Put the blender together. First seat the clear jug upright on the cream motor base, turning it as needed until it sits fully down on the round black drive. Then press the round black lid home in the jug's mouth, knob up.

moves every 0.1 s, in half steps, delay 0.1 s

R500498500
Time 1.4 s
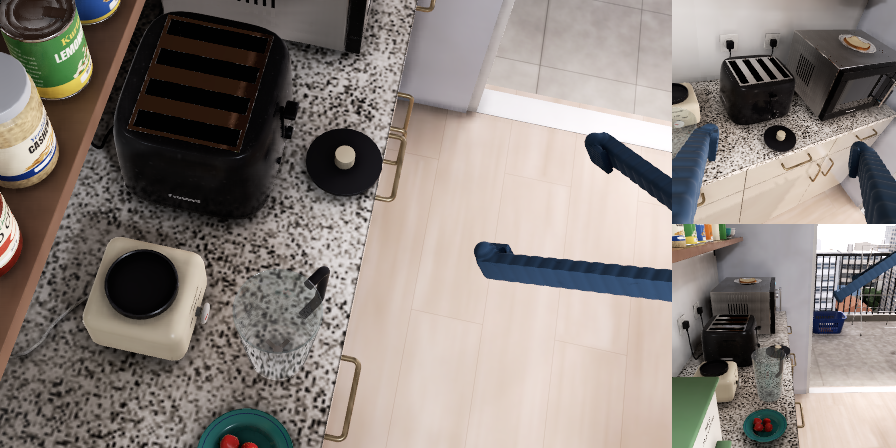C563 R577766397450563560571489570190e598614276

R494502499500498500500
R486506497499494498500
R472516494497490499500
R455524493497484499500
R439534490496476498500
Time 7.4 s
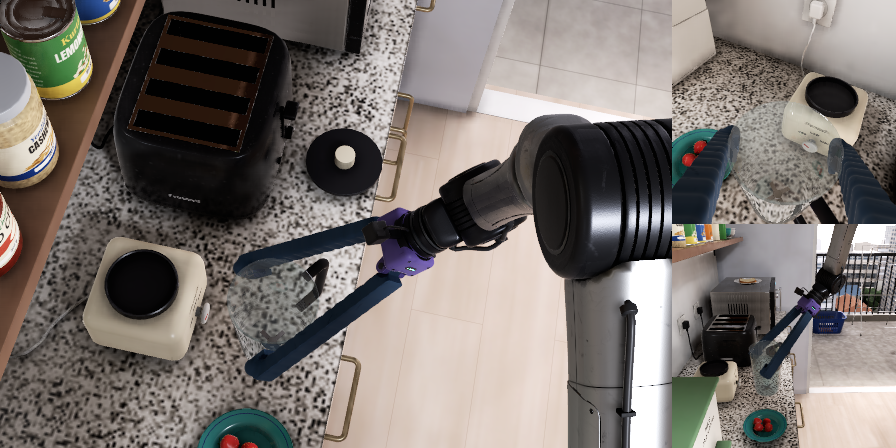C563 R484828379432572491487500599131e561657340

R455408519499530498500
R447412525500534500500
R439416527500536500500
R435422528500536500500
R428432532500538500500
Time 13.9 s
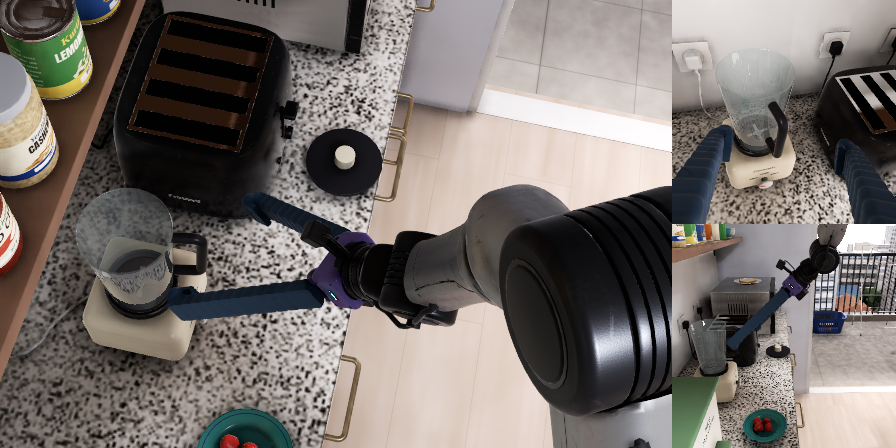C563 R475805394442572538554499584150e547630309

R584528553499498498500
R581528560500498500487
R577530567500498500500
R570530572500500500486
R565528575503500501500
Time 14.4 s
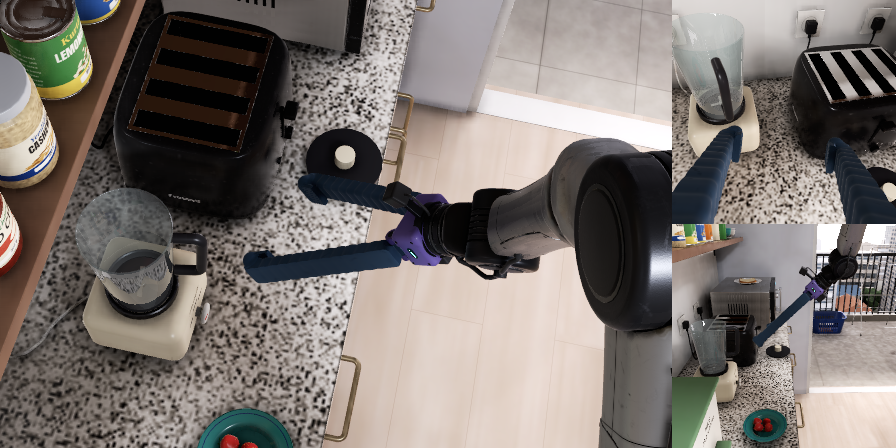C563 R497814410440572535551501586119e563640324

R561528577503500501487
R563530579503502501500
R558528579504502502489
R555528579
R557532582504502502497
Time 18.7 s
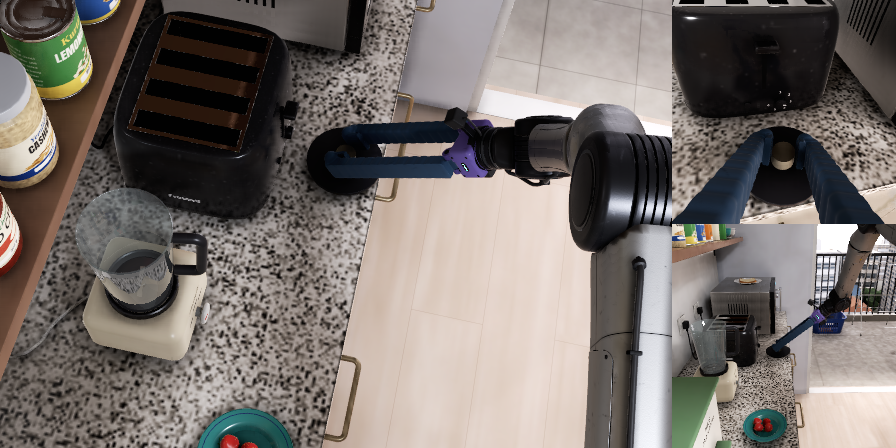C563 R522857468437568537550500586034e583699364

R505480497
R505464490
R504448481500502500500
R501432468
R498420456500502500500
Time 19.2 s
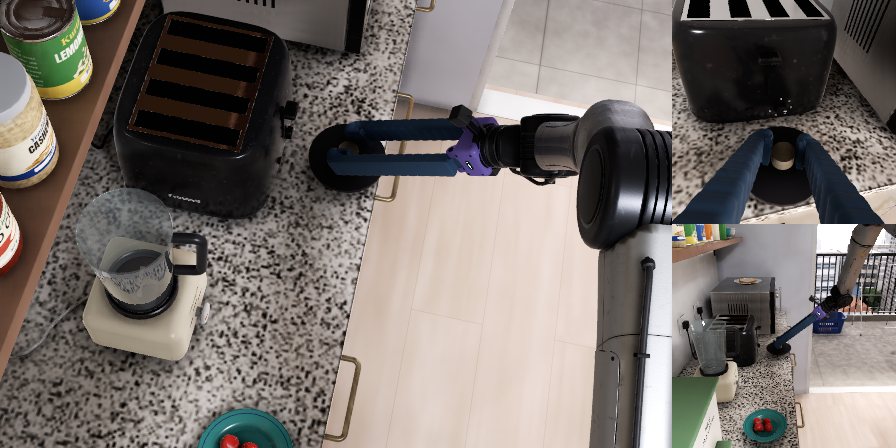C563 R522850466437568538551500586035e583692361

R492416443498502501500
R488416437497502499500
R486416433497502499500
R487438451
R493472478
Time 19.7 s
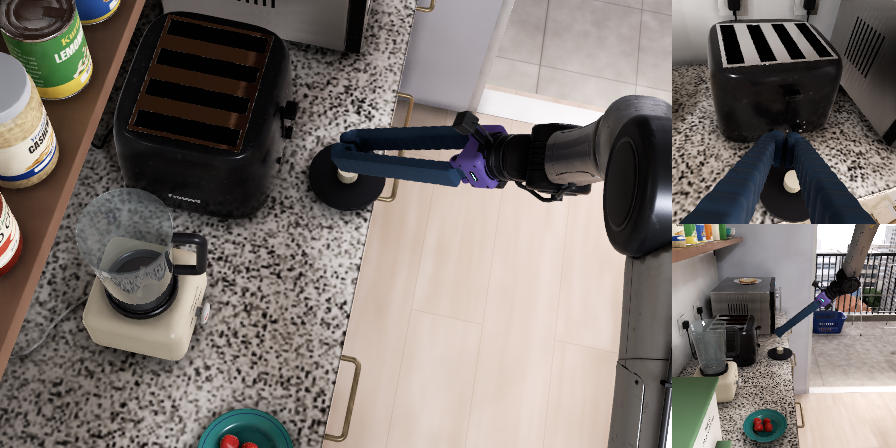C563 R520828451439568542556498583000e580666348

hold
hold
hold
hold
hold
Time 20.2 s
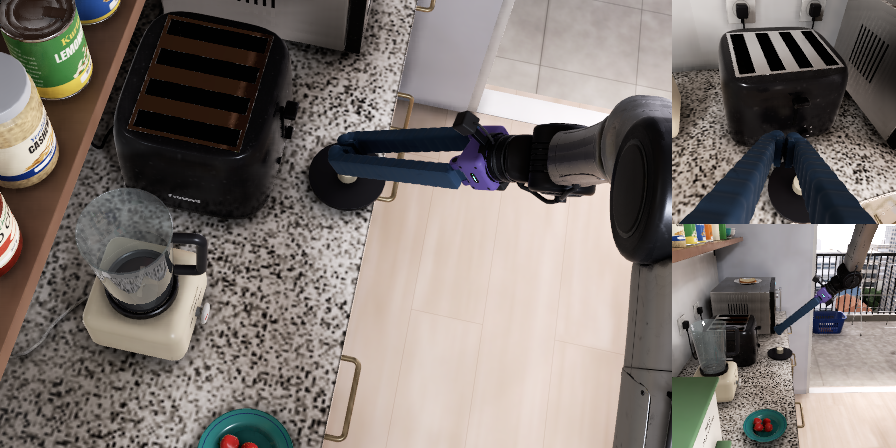C563 R519825448439568541555499584000e580663345

R508500502500502500500
R519506504500504500540
R531516508500504500540
R543526511500506500540
R550540518500510500540
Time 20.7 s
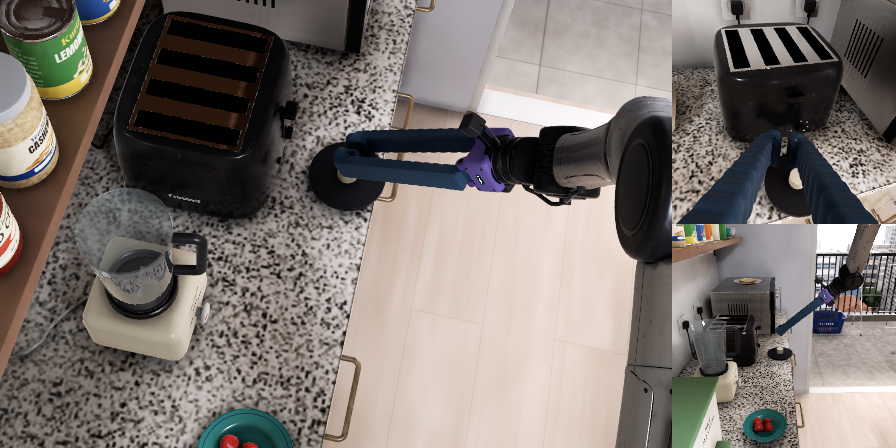C563 R523827449440568541556500583020e582665346

R544554524500510500540
R519562526500506500528
R494560523499504498500
R481548519
R481536515502502499500
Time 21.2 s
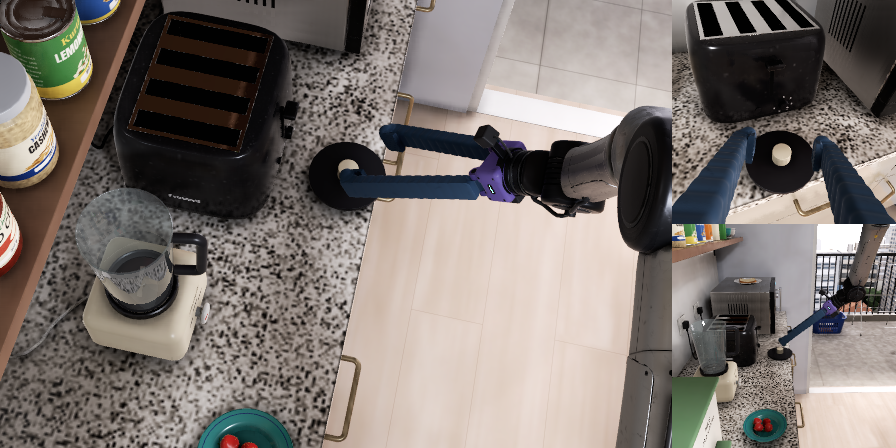C563 R531842455442568544561501579085e586677354

R489524509
R493512504
R497504502
hold
hold
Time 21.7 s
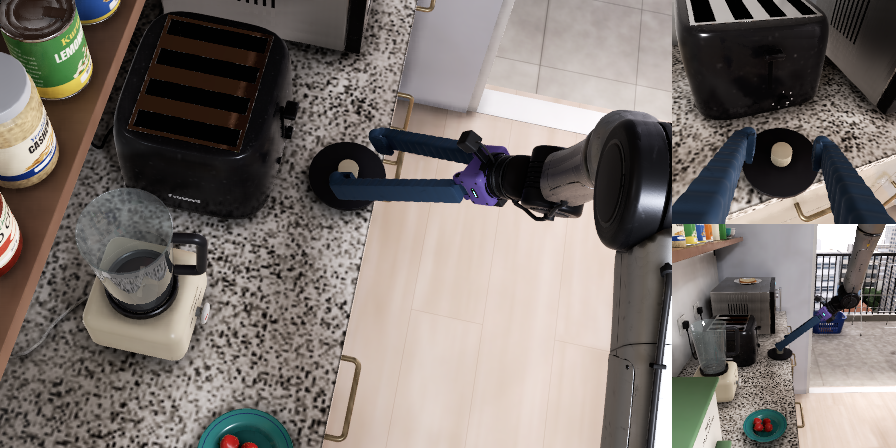C563 R527849457442568545561500579085e583682357

hold
R494506502500500500495
R490516506500500500485
R484526513
R482530516500500500495
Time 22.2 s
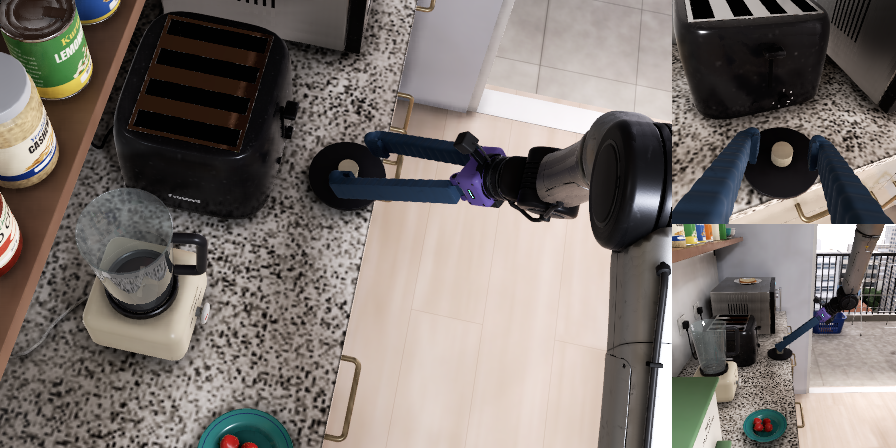C563 R526851458442568545561500579070e582684358

R483528514
R489520509
R496506505
R498500501
hold
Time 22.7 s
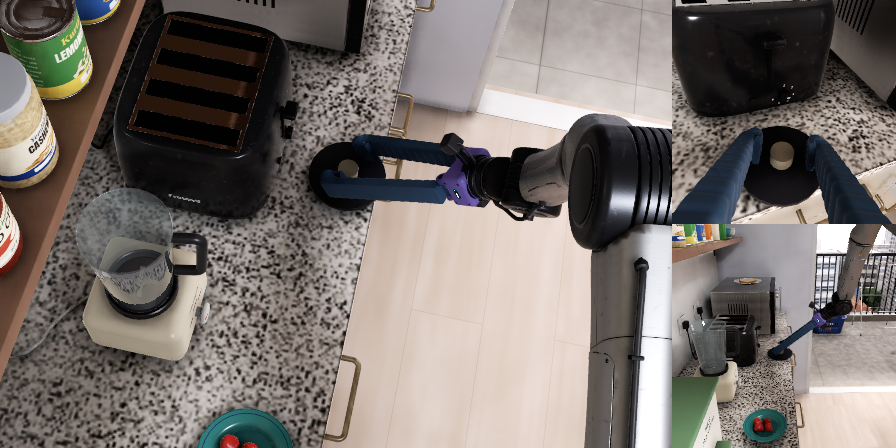C563 R523857461442569544561501579065e580691361

R499498498502502499460
R502498499500500500460
R500498500500500500460
R500498500500500500460
R499498498500500500490
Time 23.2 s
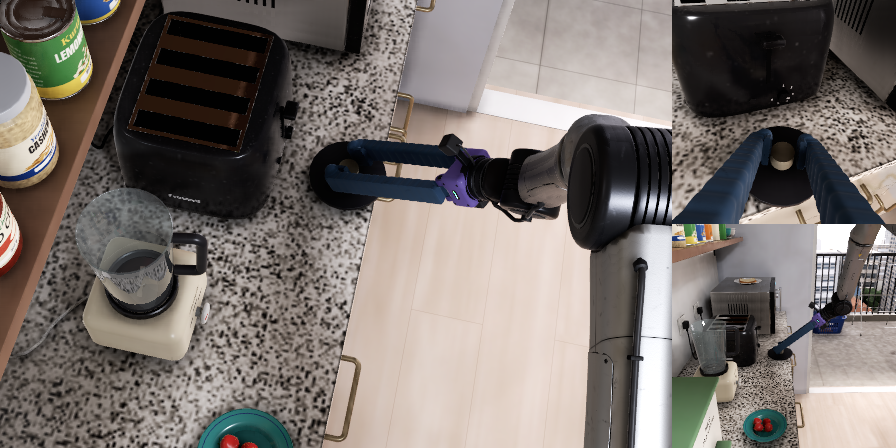C563 R523857461443569545562500579034e580691361

R500498500500500500490
R501496502500500500490
R500490500
R501480497
R501464490
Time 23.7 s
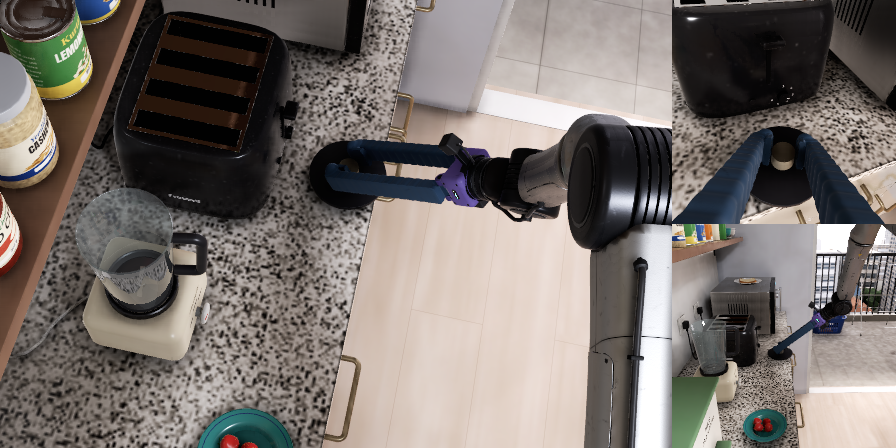C563 R522857461443568545562500579034e580690361

R498448482
R495432470
R492422458500500500500
R490418447
R487416439498500501500
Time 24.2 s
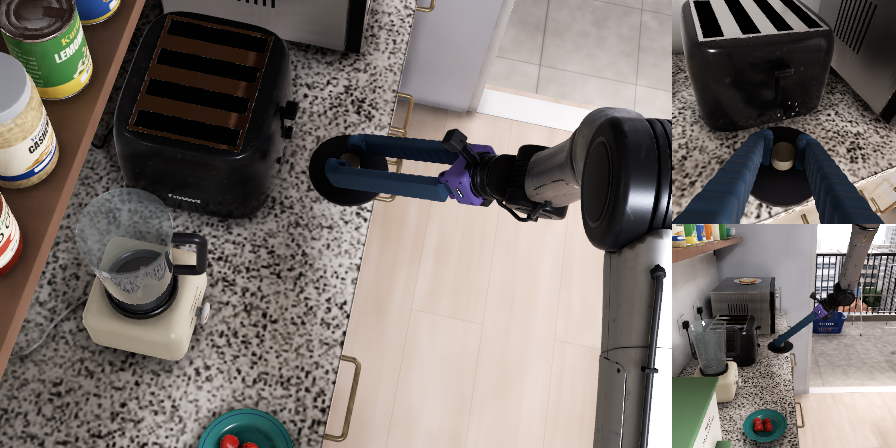C563 R522842455443568546563499578034e578676354

R485416436
R484416434497500499500
R480418436496500500500
R476418437
R472418437498500501500
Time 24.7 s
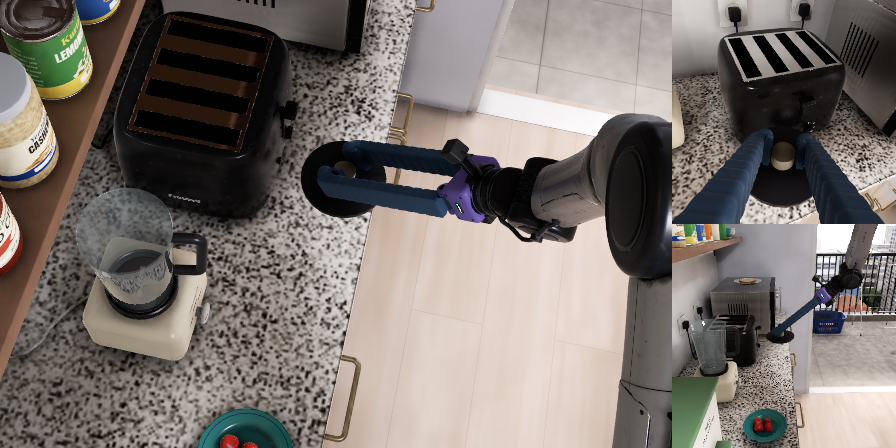C563 R517820437445568548565499576034e574652337

R469418437
R464420440498500501500
R460422442
R454424444498500501500
R446426442498500501500
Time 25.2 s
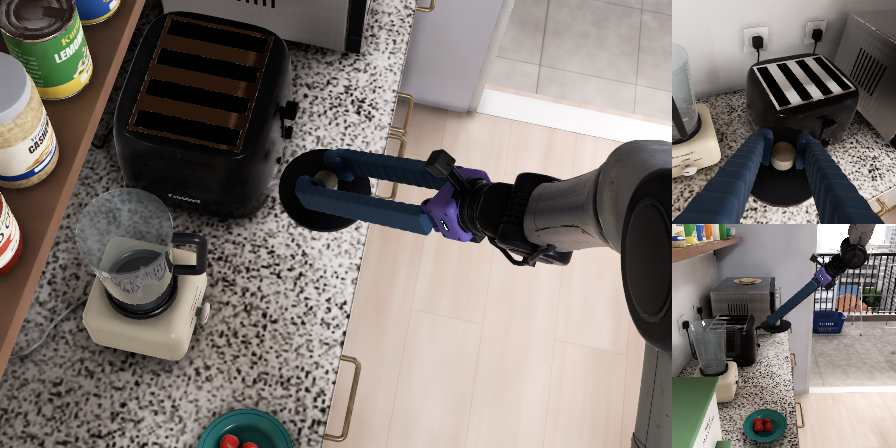C563 R508798421446568548566499575034e568632315

R439432446498500501500
R434434452
R427440457498500501500
R422448460
R415458467499500503500
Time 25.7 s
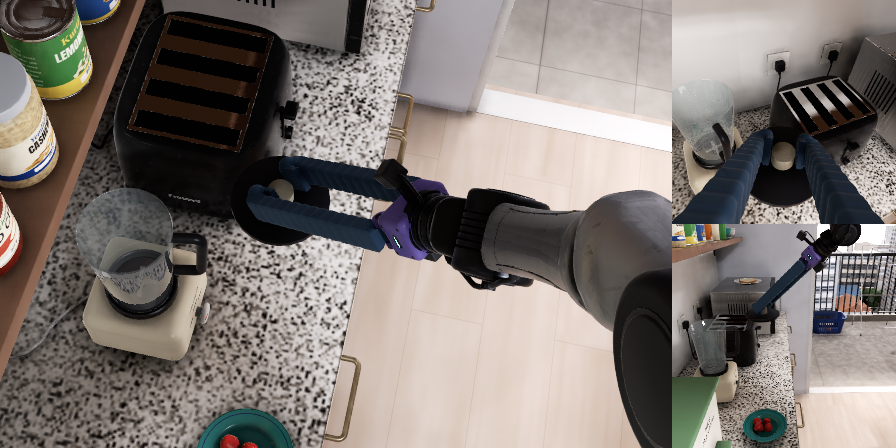C563 R491780407447569549567499574034e559620293

R407464474499500503500
R403474482499500503500
R400482488
R400490493501500502500
R405498497501502502500
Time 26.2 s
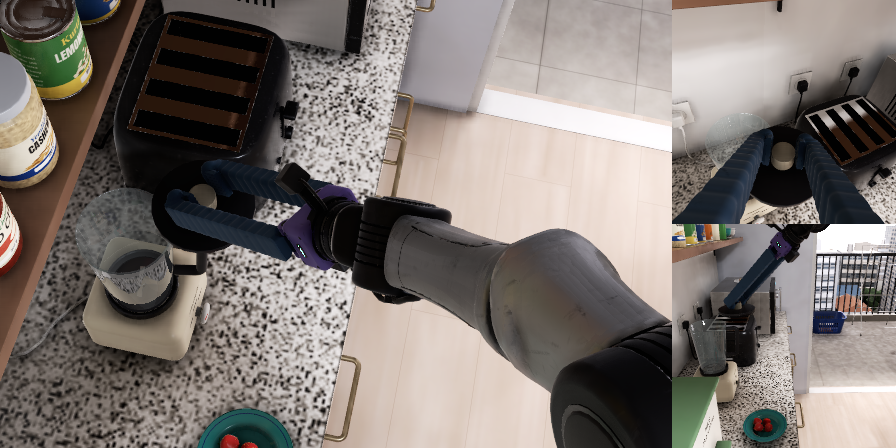C563 R468772401448569549568500573034e549617284

R416506492
R431512492
R451514491
R468512487
R482510488
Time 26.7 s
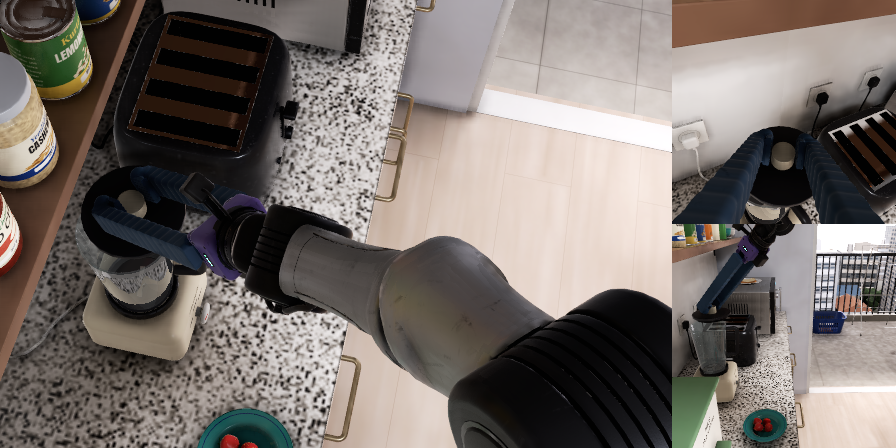C563 R444775399448569550569499572034e537620285

R492506491
hold
R502498499
hold
hold
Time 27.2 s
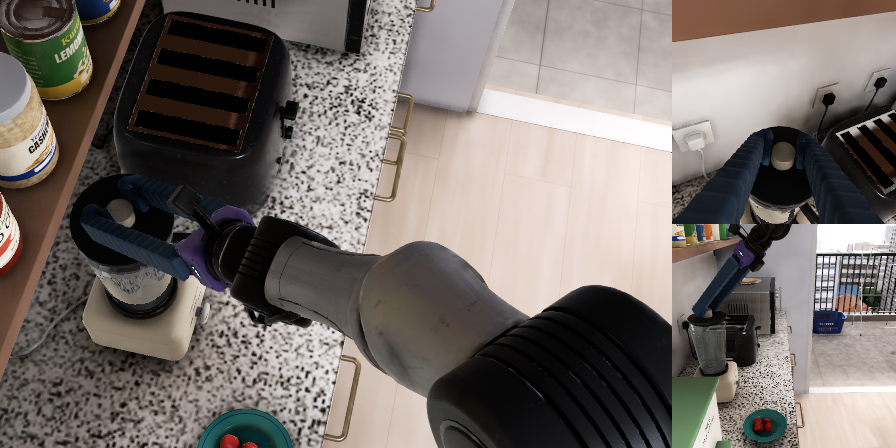C563 R441777397447569550569500572034e535621286

R502500499
R501504497
R499506498501502502500
R499508498
R501508497500500500500
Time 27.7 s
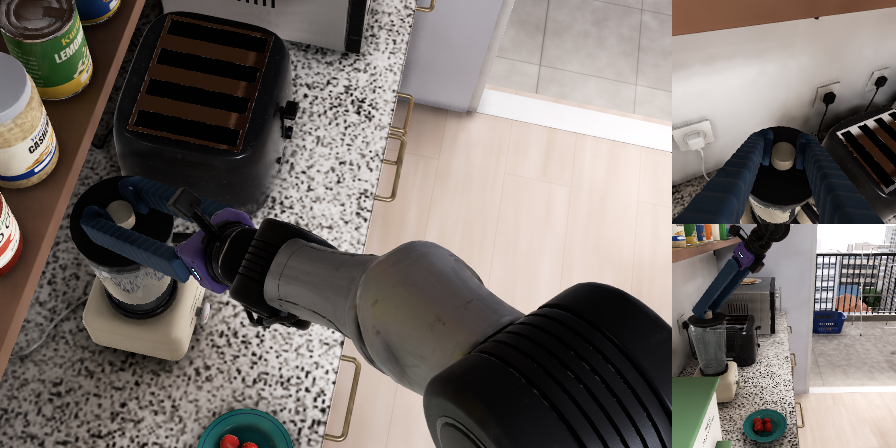C563 R441778397447568551569500572034e534622287

R502510499
R503508501
R503508501
R502508499
R502508499
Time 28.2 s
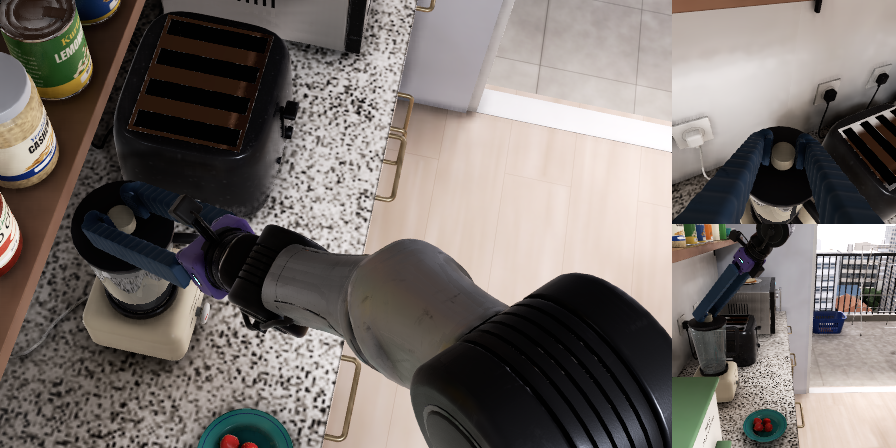C563 R441781397448569550569500572034e533623289

R500508500
R501508502
R503508501
R503512498
R503518498
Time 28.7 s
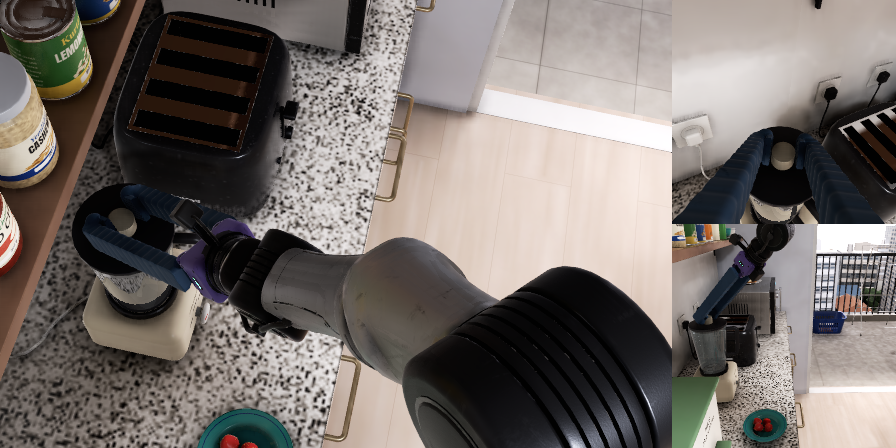C563 R441783397447568551569500572034e532624290

R503522498
R502498499
hold
hold
hold
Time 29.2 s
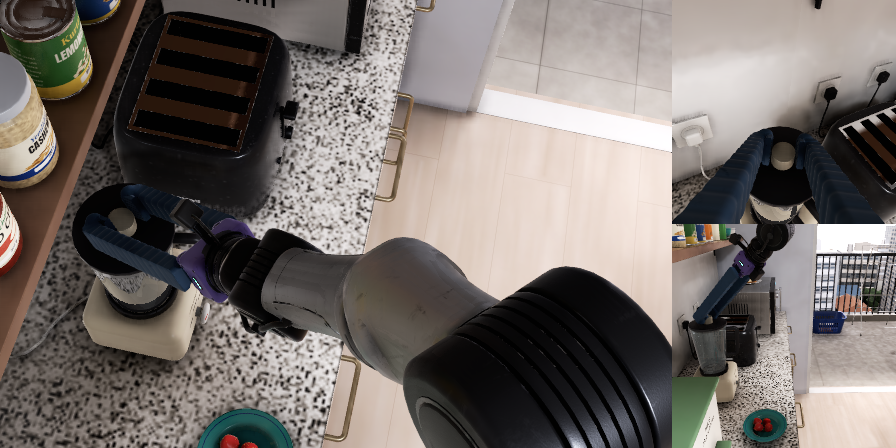C563 R441783397448569550569500572034e532624290

hold
hold
R502498499500500500536
hold
hold
hold
